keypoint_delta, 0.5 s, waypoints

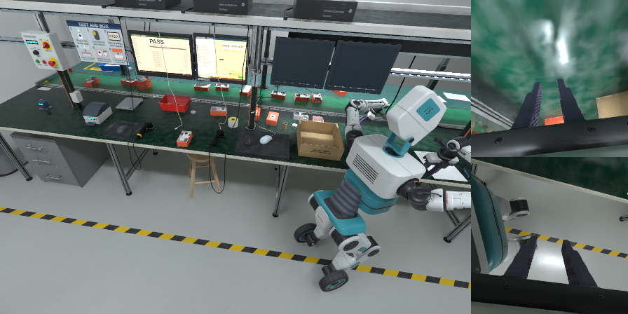R 1050 884 948, 5 97 24, 100 -3 -8, 48. L 1000 1027 1660, -43 88 22, -39 3 -92, 30. Base. Camera 1838, 2 64 77, 100 -3 0

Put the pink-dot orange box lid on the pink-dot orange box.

R500500500 L385489591489492491482494493 B500500500
